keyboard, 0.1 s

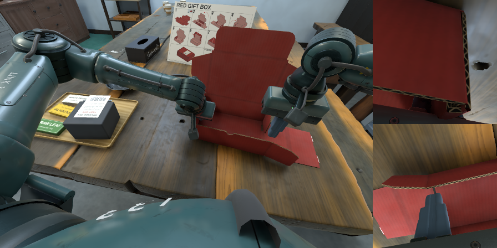R 230 310 265, 1 100 5, -95 -1 32, 0. L 44 387 405, 16 84 52, -95 0 31, 9. Base. Head 18 47. Camera 412, 0 73 69, 100 0 0

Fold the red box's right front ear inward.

R> a4 f13 s17 k1 L> x1
